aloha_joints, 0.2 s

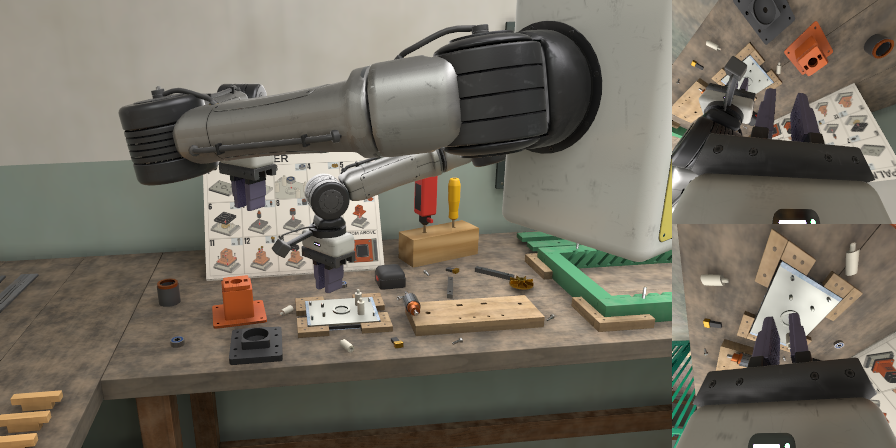R joints 70 -5 -99 61 75 -74 -31, 524 107 89, 0 0 -100, 98 17 0, 15. L joints 79 38 -82 85 81 -90 152, 594 228 260, 0 0 -100, 96 27 0, 22. Torso joints 486. Base. Camera -354 673 564, 79 -53 -32, -56 -83 -2
[1.373, 0.671, -1.431, 1.491, 1.419, -1.574, 2.656, 0.23, 1.213, -0.082, -1.732, 1.061, 1.315, -1.286, -0.538, 0.16, 0.486, 0.000, 0.000, 0.000]

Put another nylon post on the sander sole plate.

[1.373, 0.671, -1.432, 1.490, 1.418, -1.575, 2.656, 0.23, 1.210, -0.080, -1.732, 1.073, 1.309, -1.287, -0.496, 0.16, 0.486, 0.000, 0.000, 0.000]
